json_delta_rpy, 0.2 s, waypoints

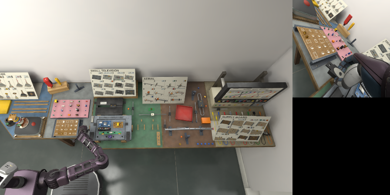R 453 -224 895, 0 0 -100, 92 38 0, 21, tips 13 23 104, 20 57 105, 5 57 105, -8 36 47, -18 35 43. Base. Camera 16 -737 2472, 43 -2 -90, -2 -100 1

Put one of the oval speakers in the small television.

{"arm": {"position": {"x": -13.3, "y": -61.5, "z": 1.6}, "rotation": {"roll": -0.4, "pitch": -0.2, "yaw": -9.5}, "grip": 0.08, "thumb": {"thumb_x": 1.2, "thumb_y": 15.0, "thumb_z": -4.5}, "index": {"index_x": -0.9, "index_y": -7.7, "index_z": -1.8}, "middle": {"middle_x": -0.5, "middle_y": -7.7, "middle_z": -2.7}, "ring": {"ring_x": -0.1, "ring_y": 0.1, "ring_z": -0.3}, "little": {"little_x": 0.5, "little_y": -0.7, "little_z": 0.6}}, "base": {"forward": -0.1, "left": -0.1, "turn_left": 0.0}}
